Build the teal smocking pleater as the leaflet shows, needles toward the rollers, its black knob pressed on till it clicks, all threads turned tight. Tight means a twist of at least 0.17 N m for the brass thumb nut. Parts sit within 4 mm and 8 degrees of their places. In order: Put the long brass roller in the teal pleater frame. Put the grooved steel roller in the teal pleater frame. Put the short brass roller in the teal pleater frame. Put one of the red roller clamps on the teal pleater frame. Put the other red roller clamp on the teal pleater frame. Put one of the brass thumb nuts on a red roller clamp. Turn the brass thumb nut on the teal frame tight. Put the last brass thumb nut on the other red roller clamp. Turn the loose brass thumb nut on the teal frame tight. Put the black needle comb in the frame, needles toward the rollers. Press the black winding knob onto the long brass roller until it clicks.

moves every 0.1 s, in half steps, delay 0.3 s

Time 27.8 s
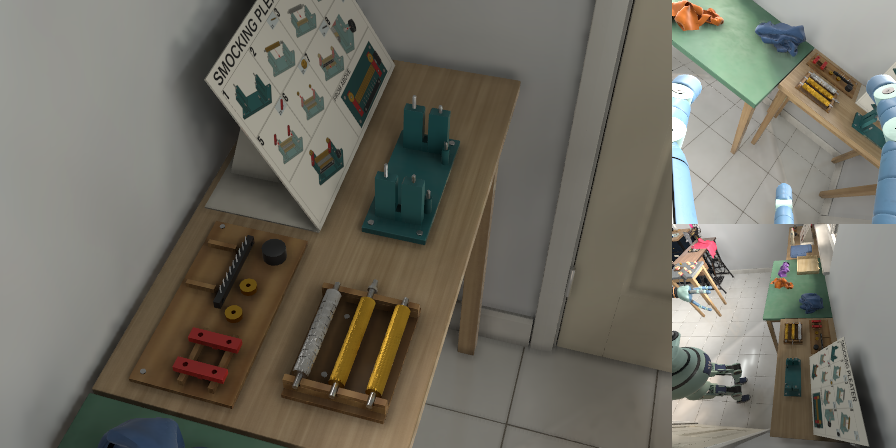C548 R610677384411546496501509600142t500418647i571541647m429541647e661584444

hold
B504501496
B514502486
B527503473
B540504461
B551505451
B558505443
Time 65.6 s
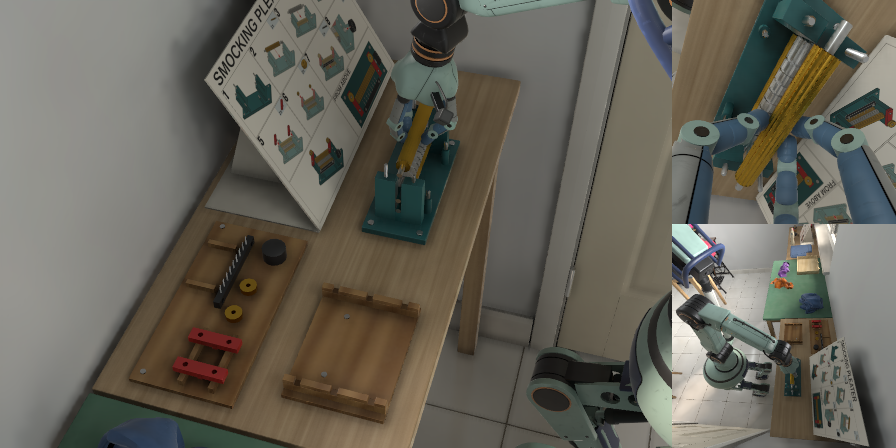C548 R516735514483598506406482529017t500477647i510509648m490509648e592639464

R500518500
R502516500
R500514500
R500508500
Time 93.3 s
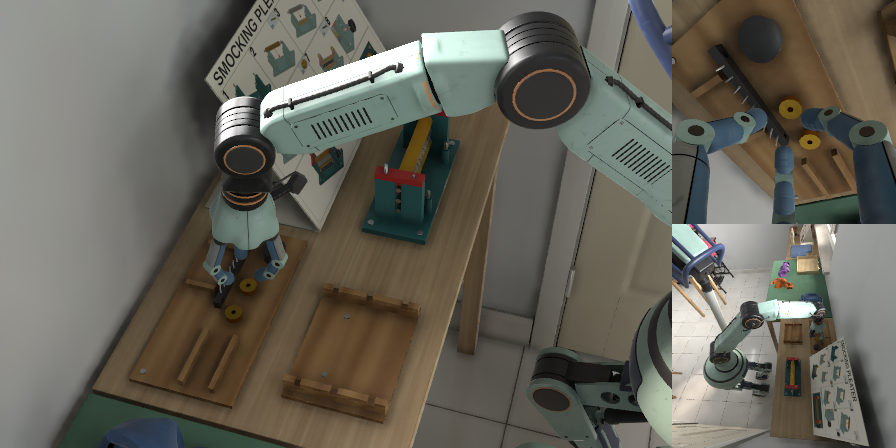C548 R456748460487599504520507402034t500475647i522513647m478513647e548666459

R502532500t500498502i504502502m497502502
R500526500
R500514500t500497501
hold
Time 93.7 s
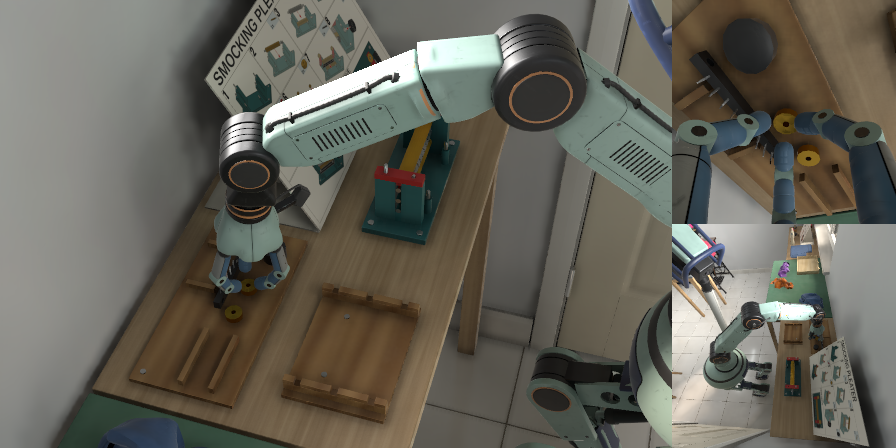C548 R456755460487599504520507402022t500479645i516509645m484509645e547667459

R500502500
R500502500498498500500
Ri502501501
R500502500500500500500i502502501
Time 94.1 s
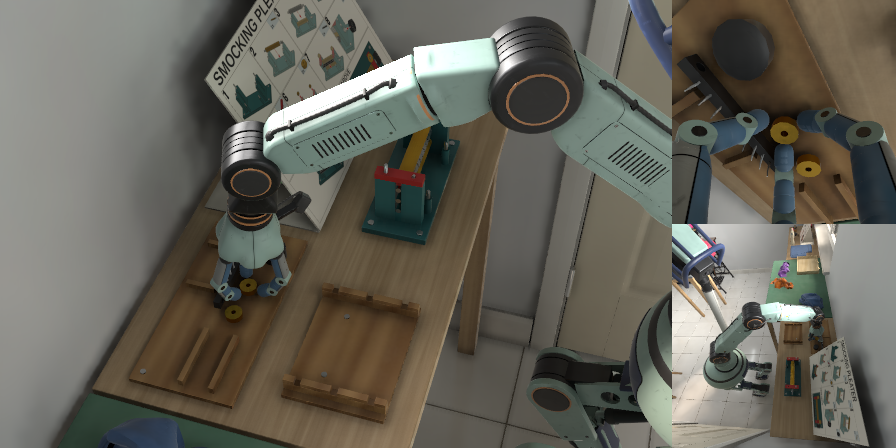C548 R456757460487599504520507402029t500476647i519511646m480512647e547668459

Ri503502501
hold
Rt500505500i498499501m505497500
Ri497499501
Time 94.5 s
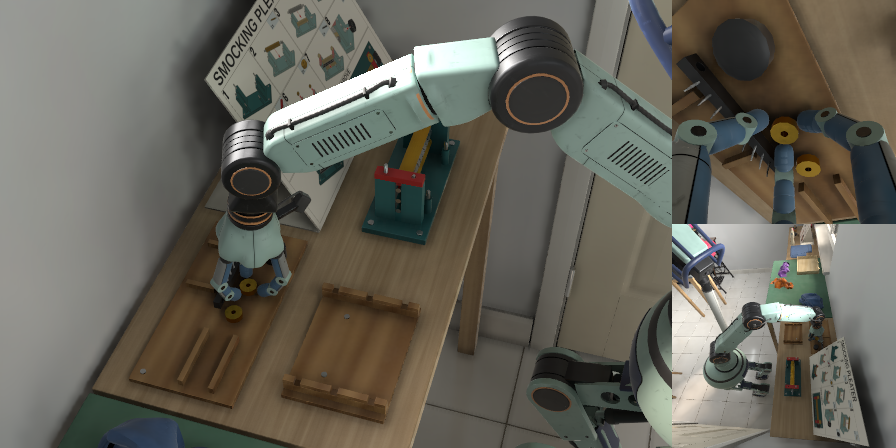C548 R456757460487599504520506402029t500476647i519511646m480512647e547668459

Rt500505500i497498501m505497500
Rt500505500i496498500m505497500
Rt500500499i498499500m501499499
Rt500504498i495497498m506496497
Rt500508496i490494495m511493494
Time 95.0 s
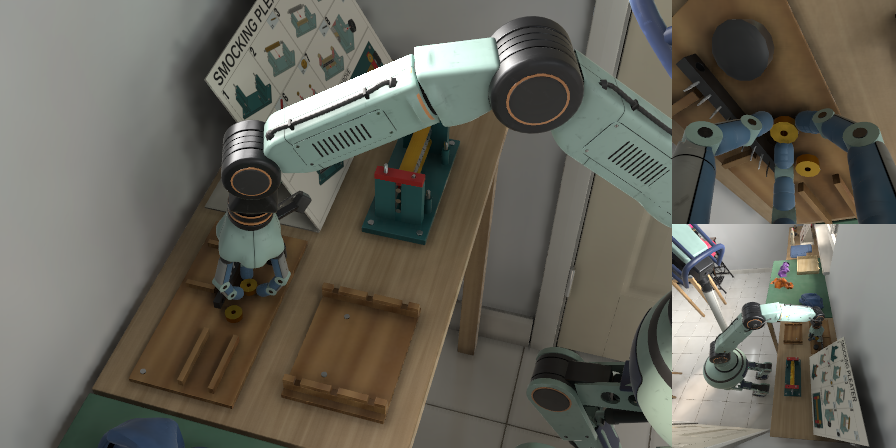C548 R456757460487599504520506402022t500481647i517510647m484509647e547668459

Rt500512495i486492493m515492492
Rt500511495i487493493
Rt500509496i489494494m512493493
Rt500506497i491496496m510494495
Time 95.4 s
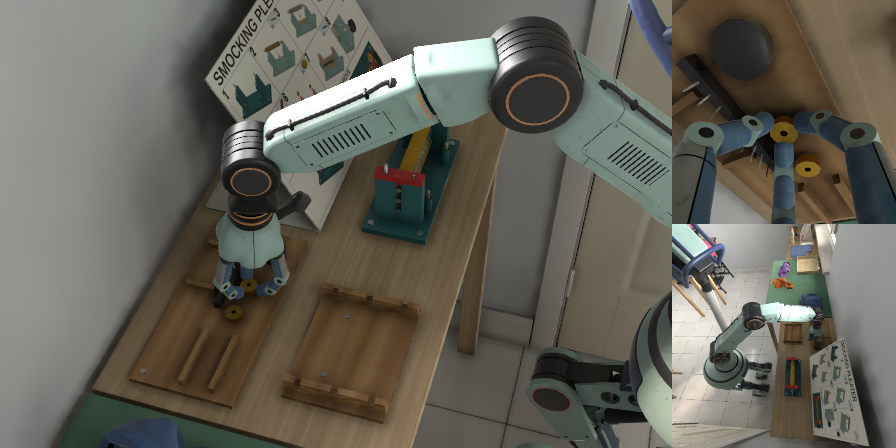C548 R456758460487599504520506402019t500482646i516509646m485508647e547668459

hold
Rt500507497
hold
hold
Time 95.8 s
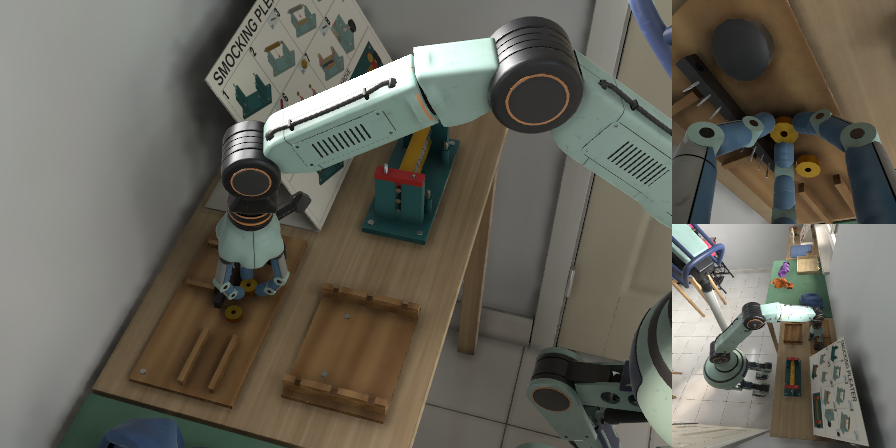C548 R456758460487599504520506402019t500482646i515508646m485508647e547668459

hold
R498502500
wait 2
Rt500509497i489495495m512493494
Rt500510496i488494494m513492493
R500494500m514492492
R500480500
R500460500t500508496i489495495m512493494
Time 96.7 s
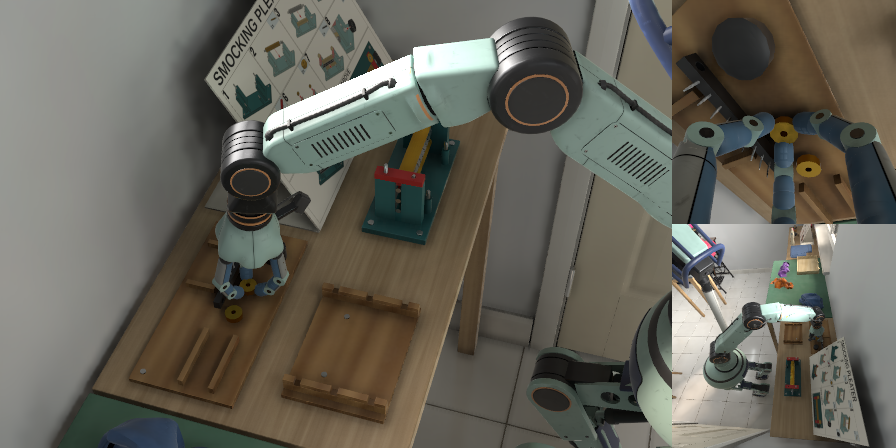C548 R456758460487599504520506402019t500482646i515508646m485508647e546668459

R502444502500498502500t500507497i491496496m510495495
R506436506502496504500
R515438511504492506500
R529440518507484512500m510494495
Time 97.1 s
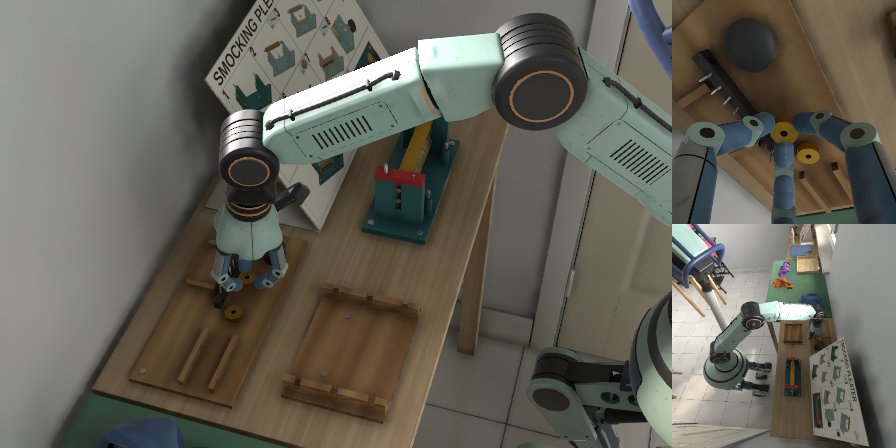C548 R456752460486599504520507402019t500482646i515509646m485508646e548667459

R546442529511476517500
R563446540516468523500
R573456549518462527500
R578466553516460523500
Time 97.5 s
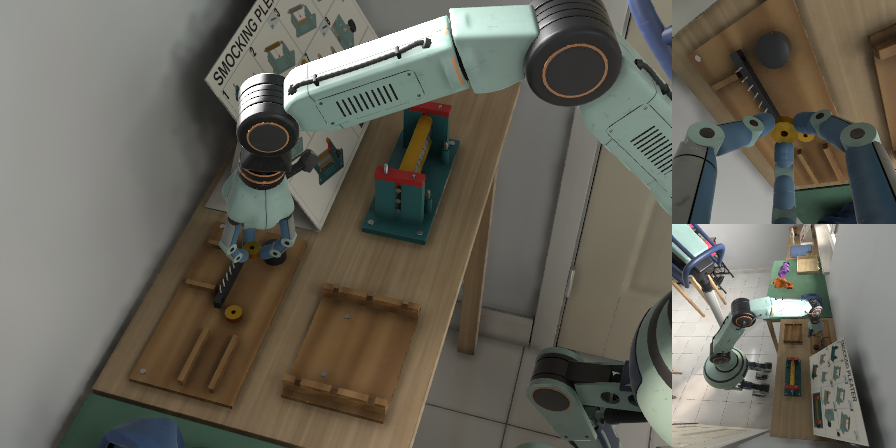C548 R461739463479598506528512405019t500482646i515509646m485509647e556659460

R582470555513462515500t500508497i490495495m511493495
R580474557508464501500t500509496i488494494m512493493
R580478559501466490500t500510495i487493493m514492492
R578484559498470476500
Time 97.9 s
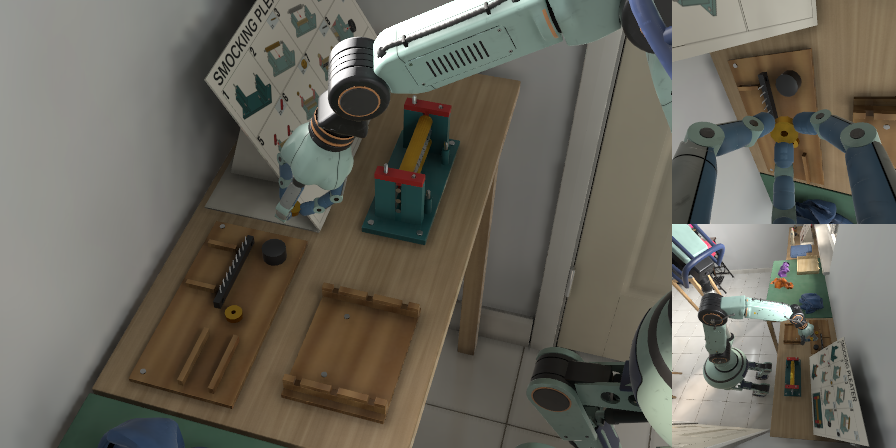C548 R476729474460591509550530419019t500482646i515509646m485509647e579644462

R576486559496472466500
R570494553493474462500
R561502548494480464500
R544512535496486472500
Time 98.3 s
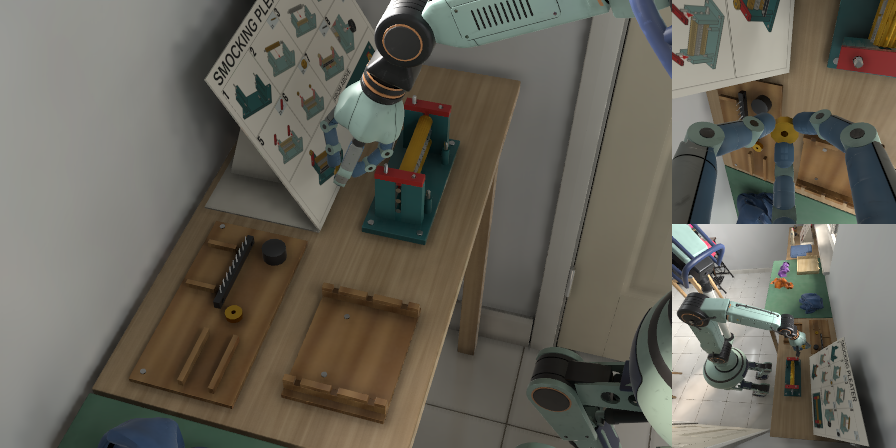C548 R494725486467595501570525433018t500483646i515509646m485509646e593639462

R523522516499492484500
R506524504t500508497i489495494m511493494
Rt500506498i491496496m509494496
Rm509494495
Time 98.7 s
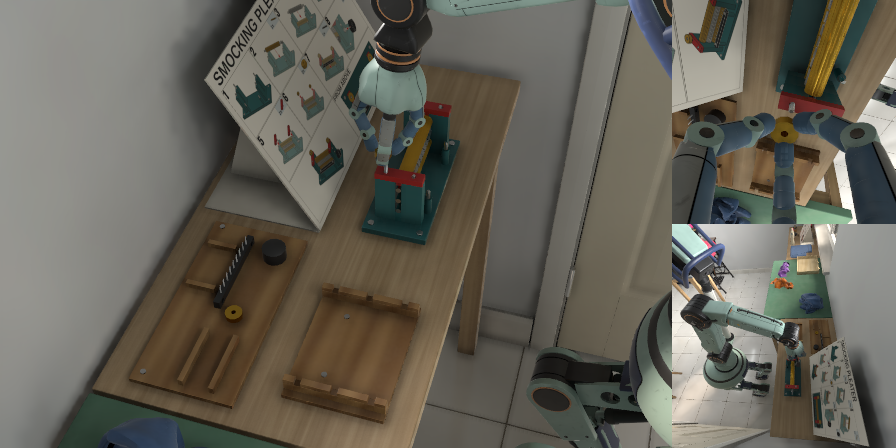C548 R506727495488599494582506443018t500483646i515508646m485509646e590640464

Rt500507497
hold
R500504500
R500512502502500500500
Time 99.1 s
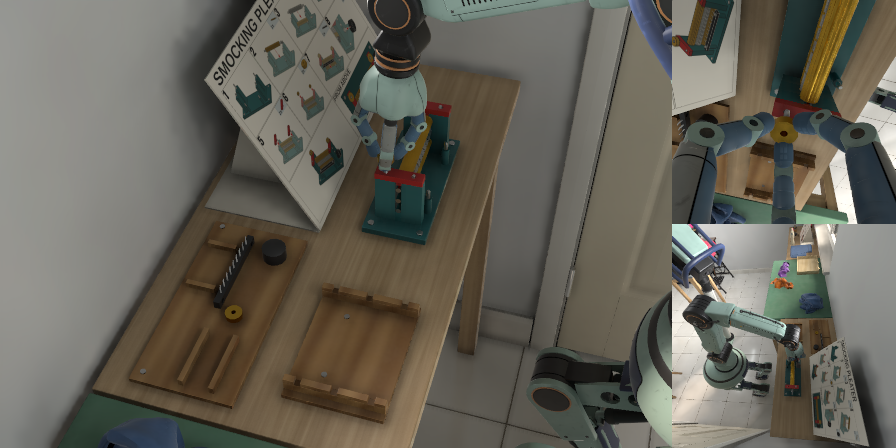C548 R506729495490599495583505444019t500482646i515509646m485508647e588641465

R500518502504500502500
R502522500
R502516500
R500508500
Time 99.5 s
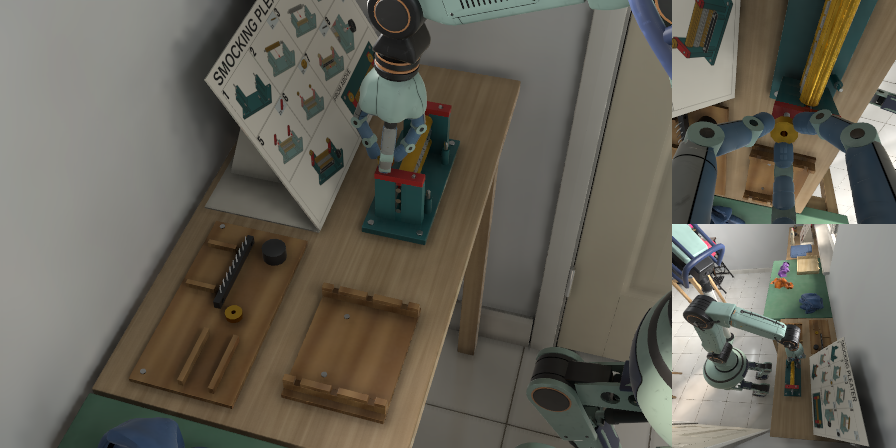C548 R506731495490599496583506444019t500482646i515509646m485508646e588641465

hold
Rt500509496i489495494m512494494
Rt500510496i488494494m513493494
R500502500500512500500t500510495i487493493m514493493
R500502498500534500500
R500502498500564500500m514492493
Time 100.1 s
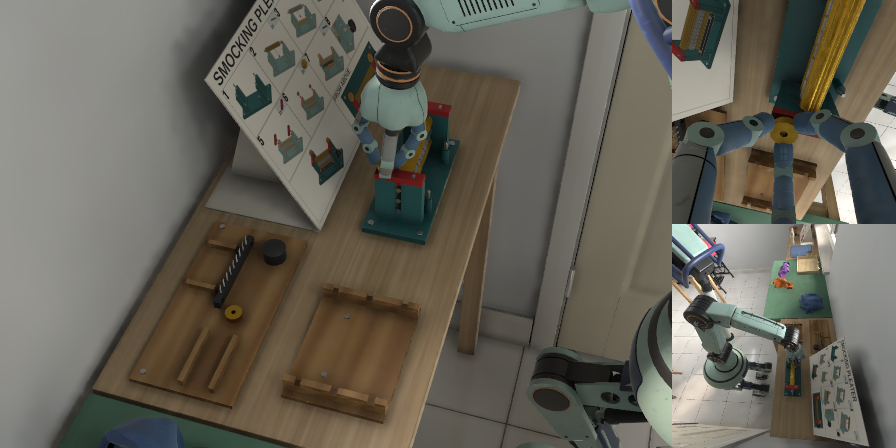C548 R506733496489599496582507444019t500482646i515509646m485508646e588641465

R500502498500594498500i486495494m513491493
R500502498500612498500
R500502498500620500500
R500502498502620500500
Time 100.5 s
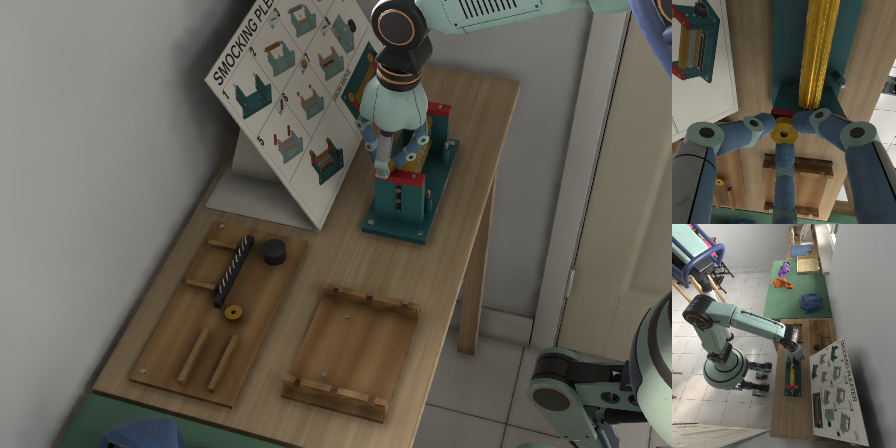C548 R506733495488599499566507425018t500483646i516507646m486509646e588641465

R498502498502620500500
R498502500500622500500
R498502500500622500500t500510496i486496493m513491493
R498502500500618498500
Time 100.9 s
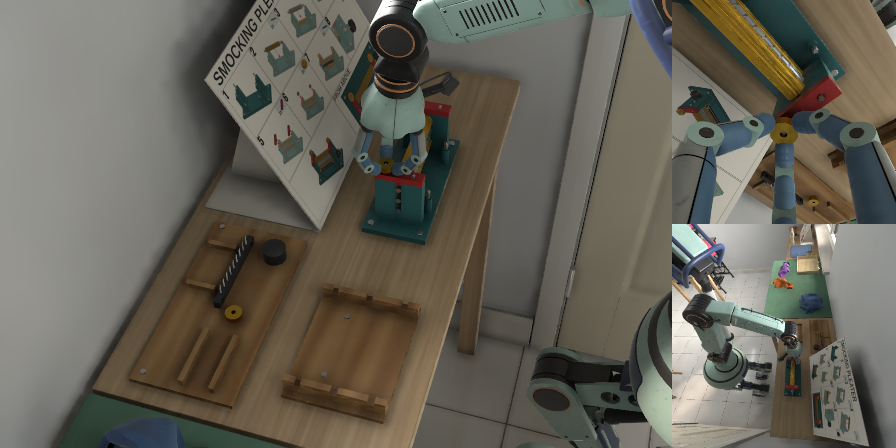C548 R506733495491599508487507401018t500482646i515508646m485509646e588641464

R498502500500620500500
R498502502500620500500
R498502502500620500500
R498502502500618498500
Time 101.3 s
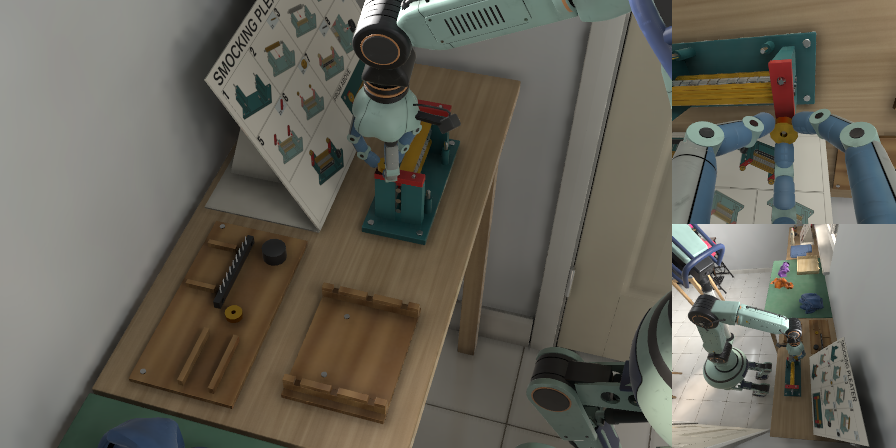C548 R506733495501599511415506448018t500482646i515508646m485509646e584642465

R500502502502622498500
R500502502502622500500
R500502502500622500500
R502502502500620500500
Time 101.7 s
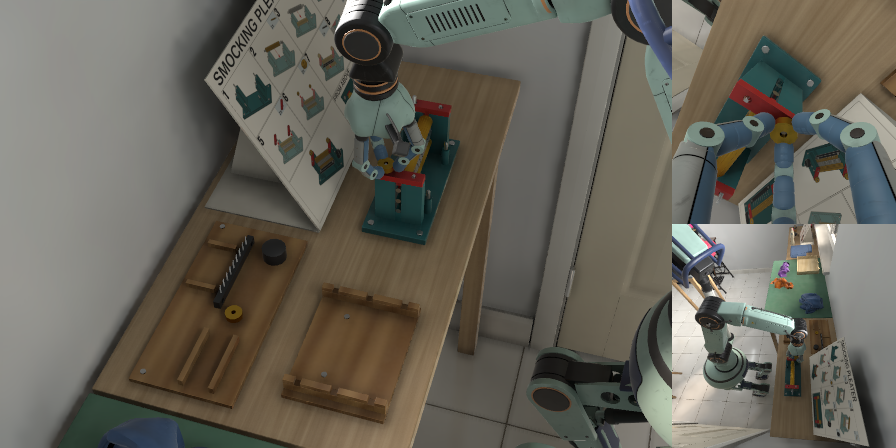C548 R506733495509599506405506532018t500482646i515508646m485509646e579644467

R502502502500618500500
R502500502500620500500
R502500502500620500500
R502502502500620500500
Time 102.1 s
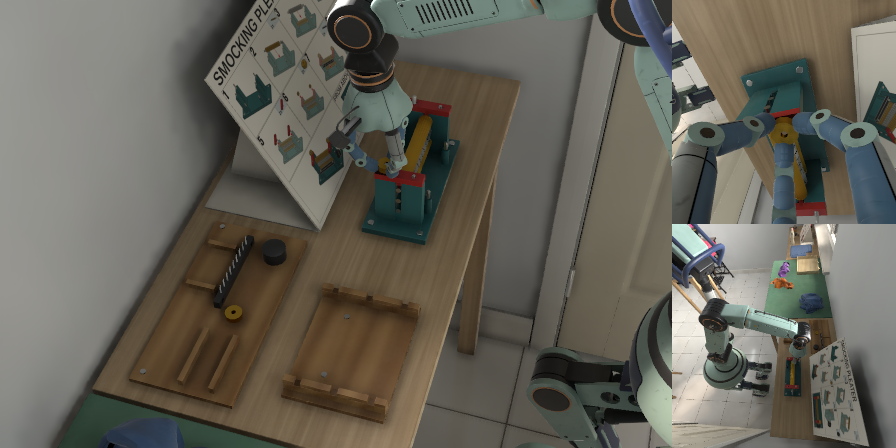C548 R506733495510599497466506594018t500483646i515508646m485509646e577646468

R502502500500620500500i486496494m513490493
R502500500500618500500
R502500500500618498500
R502500500502620498500
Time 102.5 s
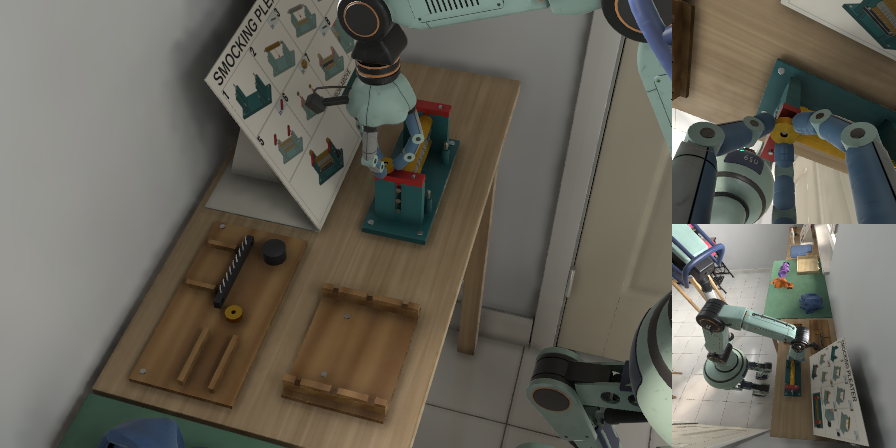C548 R506733496504599490552507585018t500483646i515508646m485509646e579645469

R502502498502620500500
R502500498500592500500
R502500498500546500500
R500502498500512500500
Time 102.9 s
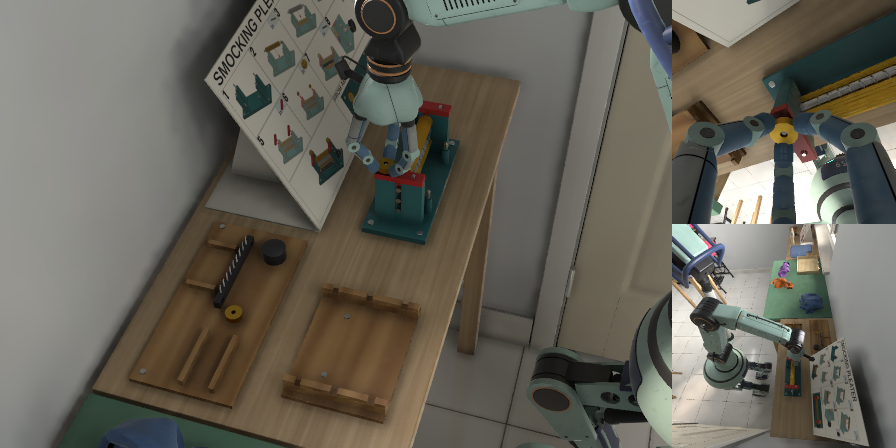C548 R506733496495599490599506514018t500483646i515509646m485508647e584643467

hold
hold
R500500500500498500500t500505498i493498497m507496497
R500500500500494500500t500499500i499500500m501500500
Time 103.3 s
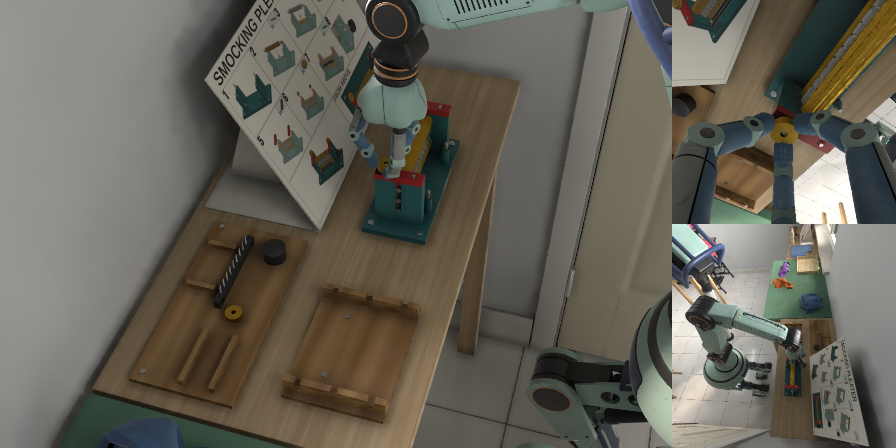C548 R506733496491599493596507472018t500482646i515509646m485508647e586641466

R500502498502488500500t500498500i502501500m498501500
R500502498502478500500t500496500i503502500m497502500
R500500500504446504500i503502500m497502500
R500500500508410505500
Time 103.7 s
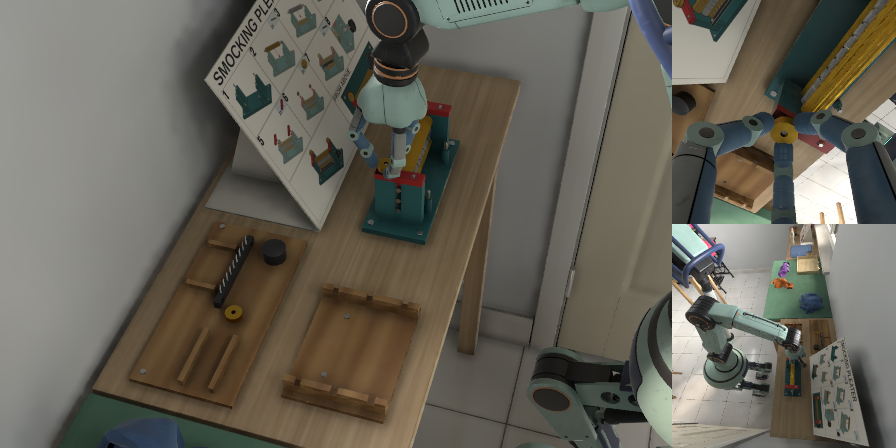C548 R506733496491599493596507475021t500481646i516509646m484509647e586642466

R500500500510392505500m497502500
R500500500508390505500t500499500
R500500500508388505500i501500500
R500500500508388505500
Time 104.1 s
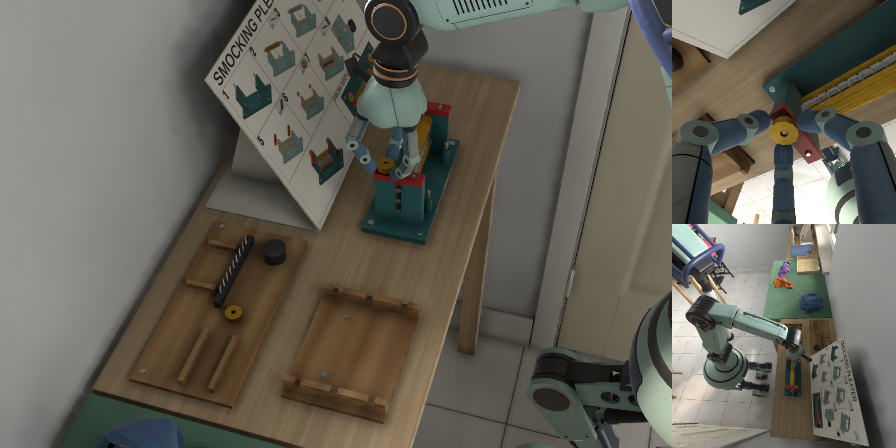C548 R507733495492599494597509523028t500478646i519511646m481510647e586642466

R500500500508388505500
R500500500508390505500
R500500500508390503500
R500500500508388503500
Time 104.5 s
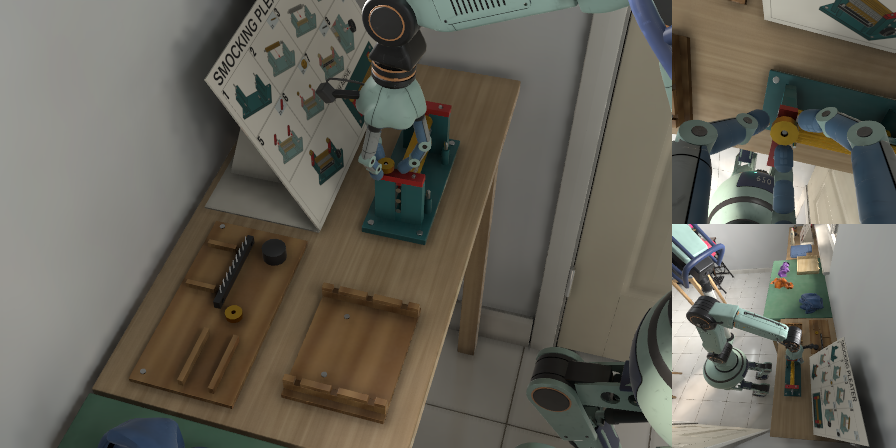C548 R507733495493600495548508588030t500477646i520511646m479512647e585642466

R498500500506388504500
R498500500506390504500
R500500500506388504500
R500500500506390502500
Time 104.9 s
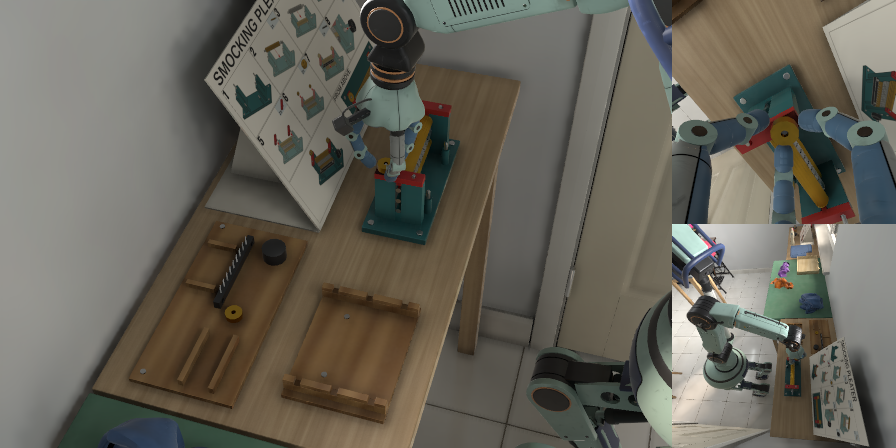C548 R507733495494600496468502595030t500477646i520511646m479512647e585642466

R500500500506388502500
R500502500504390502500
R500500500504388502500
R500500500504388502500
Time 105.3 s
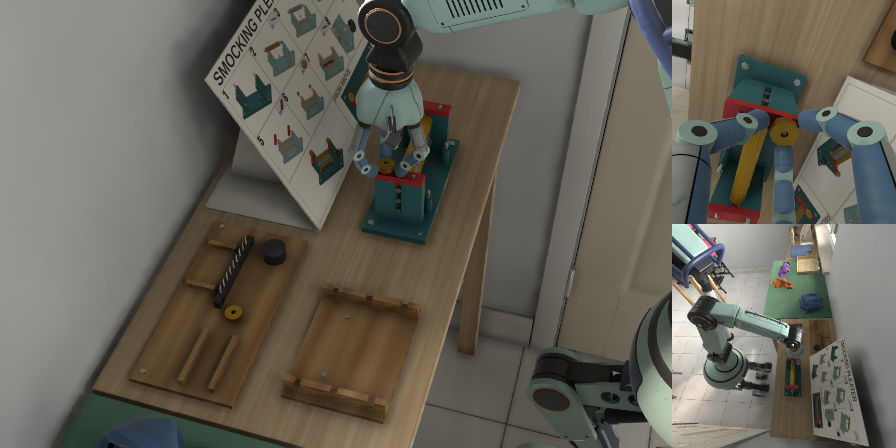C548 R506733495495600497408497540030t500477646i520511646m479512647e585642466

R500500500504390502500
R500500500504388502500
R500500500504388502500
R500500500504388502500
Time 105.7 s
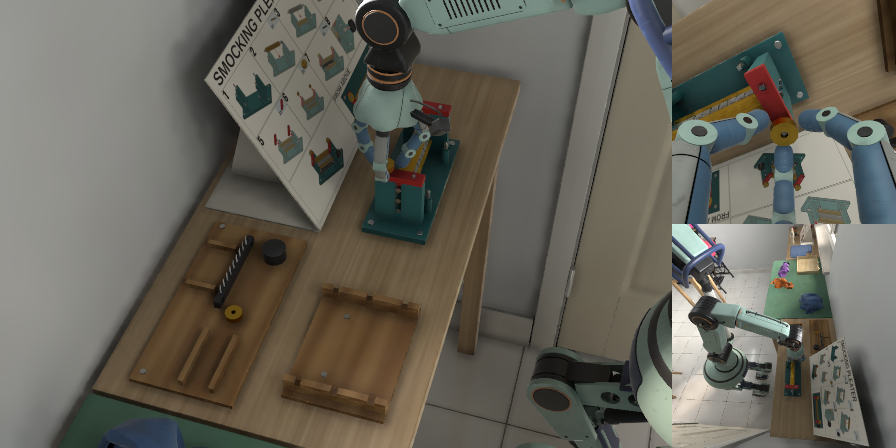C548 R507733495497600497409496459030t500477646i520511646m479512647e584642466

R500500500504388500500
R500500498504390500500
R498500498502388500500
R500500500502390500500
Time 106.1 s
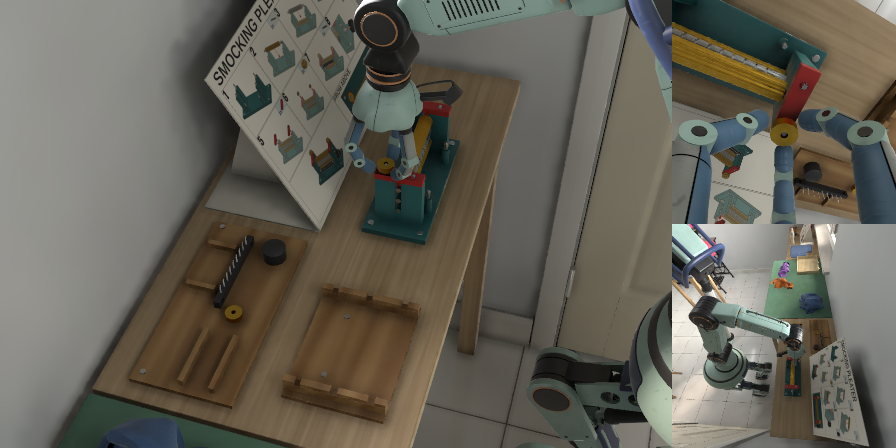C548 R507733496498600499469498405030t500477646i520511646m479512647e584642466

R500500500502390500500
R500500500502396498500
R500500500500434498500
hold
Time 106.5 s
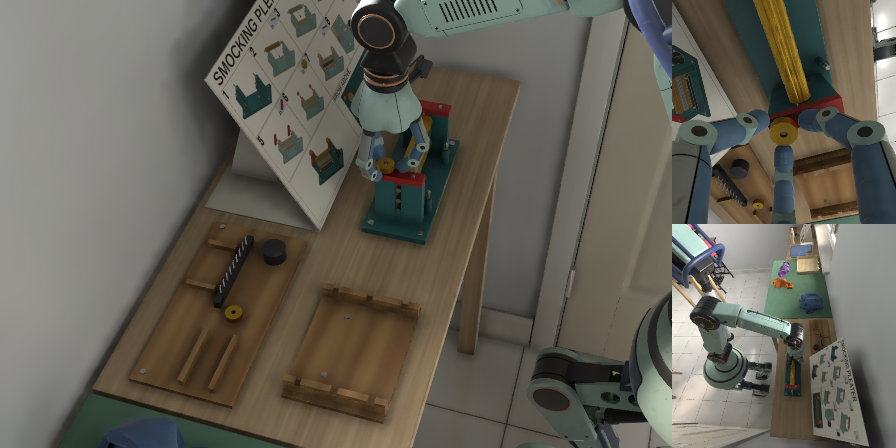C548 R506733495499600500549500413030t500477646i520511646m479512647e583643466

hold
hold
Rt500505500i496498500m505497499
R500500500500502500500
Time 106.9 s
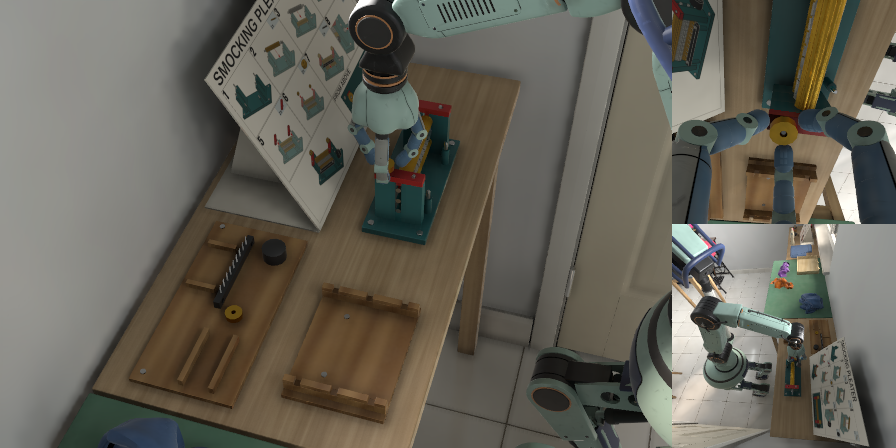C548 R506733495500600500579500438030t500477646i520511646m479512647e583643466

R500500500500504500500t500505500m505497500
R500500500500508500500i496498500m504498500
R500500500500518500500t500499500i496498500m500501500
R500500500500534500500t500503499i498499499m503498499
R500500500502566500500t500509496i492495495m509494495
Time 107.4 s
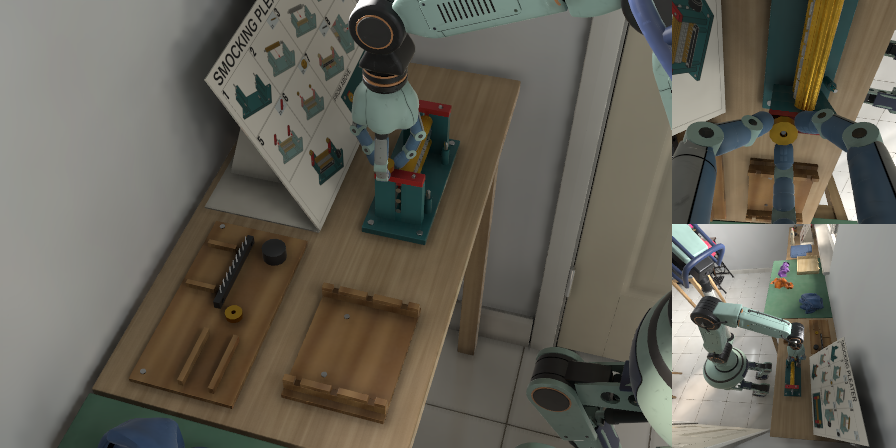C548 R506733495500600500577500436022t500481647i517510646m483509647e583643466

R500500500502598500500t500512495i488494493m513491493
R500500500500612500500i487494493m513491493
R502500502500616500500t500512494i486493492m514490492
R502498500500618500500t500513494i485492492m515489491
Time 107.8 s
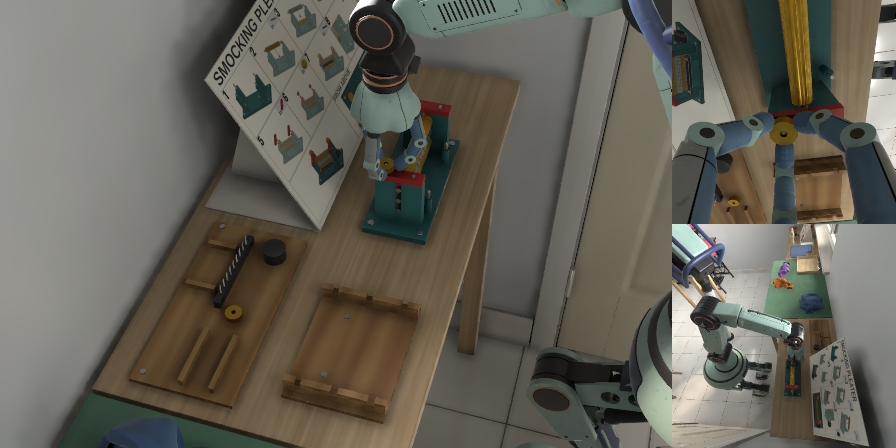C548 R506733495500600500549500413019t500482646i515508646m485509646e583643466

R500498500500618500500t500514493i484491491m516489490
R500498500500616500500
R502498500500618498500
R502498500500616498500
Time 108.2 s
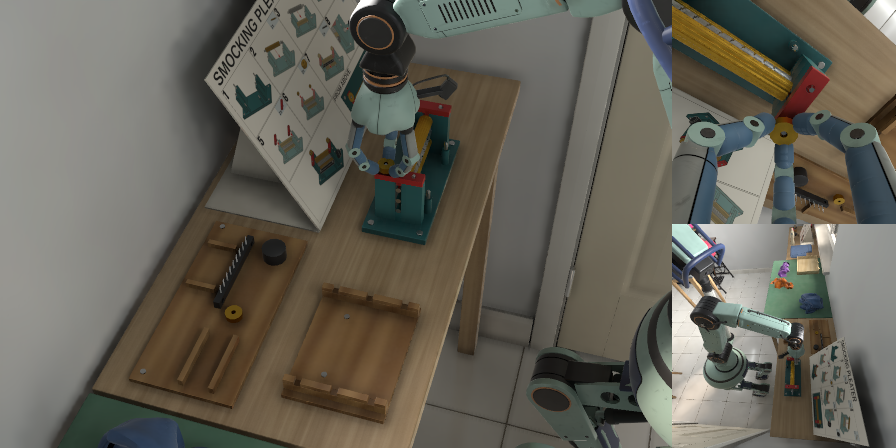C548 R506733495499600500465500406018t500483646i515509646m485509646e583643466

R500498500500616500500
R500498500502616500500
R502498500500616500500
R500498500500616500500
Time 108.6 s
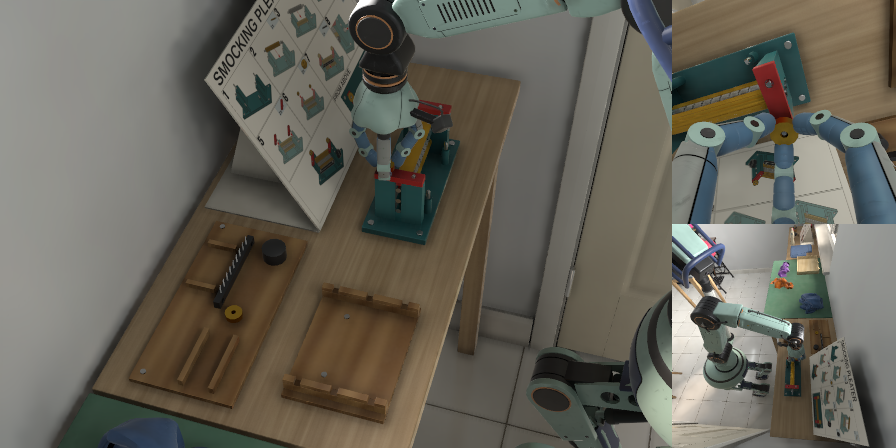C548 R506734496500600500406500467018t500483646i515509646m485509646e583643466

R500498500500614500500
R500498500500616500500
R500498500500616500500
R500498500500616500500
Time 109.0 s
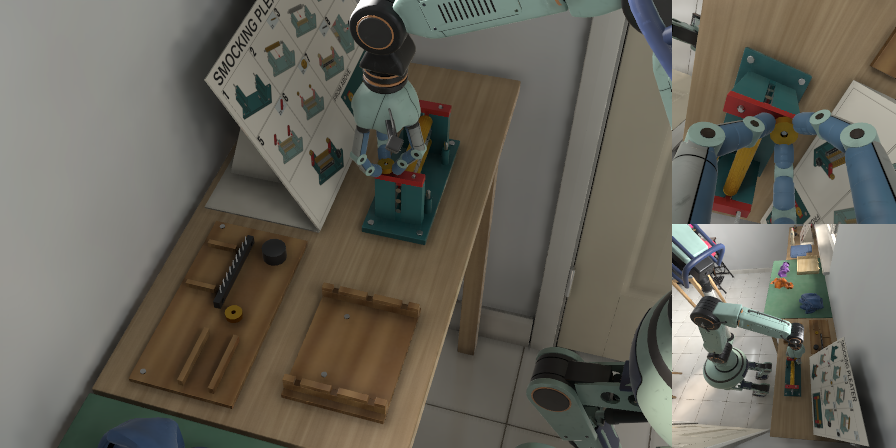C548 R506734496500600500413500550018t500483646i515508646m485509646e583643466

R500498500500618500500
R500498500502616500500
R500498500502616500500
R500498500500616500500
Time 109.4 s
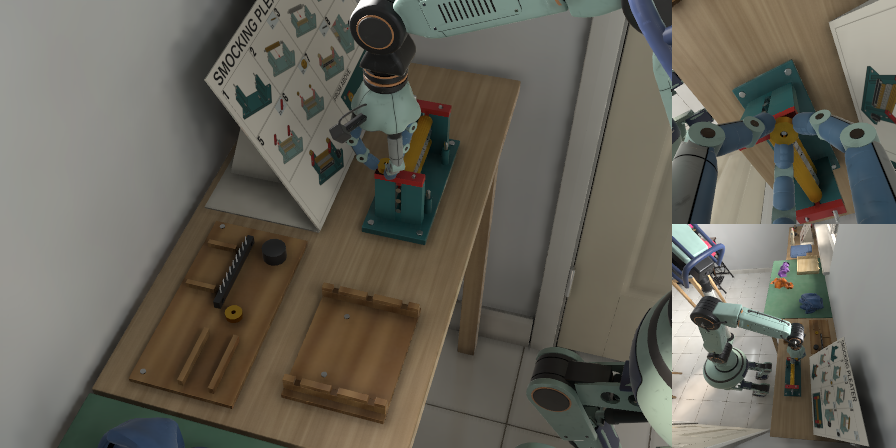C548 R506734496500600500483500599018t500483646i515508646m485509646e583643466

R500498500500616500500
R500498500500616500500
R500498500500616500500
R500498500500616500500
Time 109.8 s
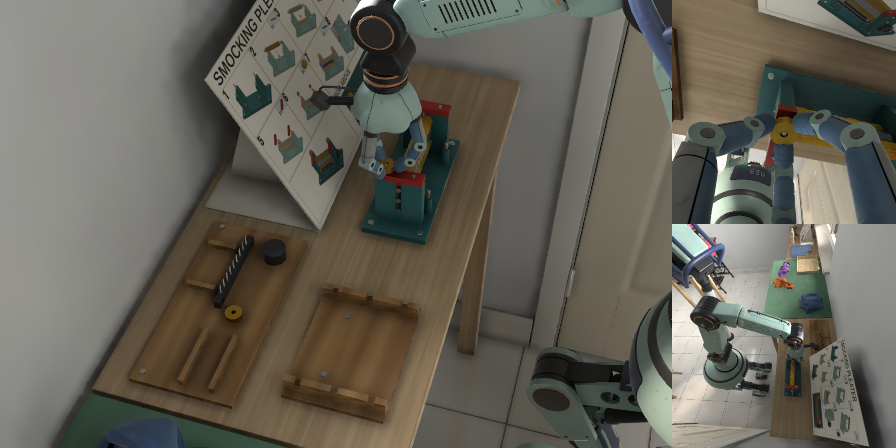C548 R506734495500600500564500577018t500483646i515508646m485509646e583643466

R500498500502610498500
R500498502502566498500
R500498502500524500500
hold
